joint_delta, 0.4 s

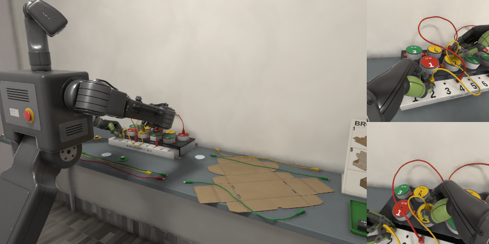R joints 68 12 -81 64 46 -30 84, 651 85 914, 8 69 -72, 100 -7 4, 9, tips 15 30 124, 15 64 125, 7 43 74, -10 40 66, -21 39 59. L joints 47 52 -66 86 79 -19 39, 579 195 858, 11 -69 -72, -99 -9 -7, 0, tips 20 -39 124, 15 -60 127, 7 -45 63, -10 -43 56, -22 -41 51. Torso joints 428. Base. Camera -524 -866 1339, 83 49 -26, 51 -86 0

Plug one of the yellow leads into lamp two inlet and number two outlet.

R500500500501499500501499t500500500i500500500m500500500r500500499l500500500 L505504502512465488532501t501486495i503515495m500500499r500500500l501500501 B500500500
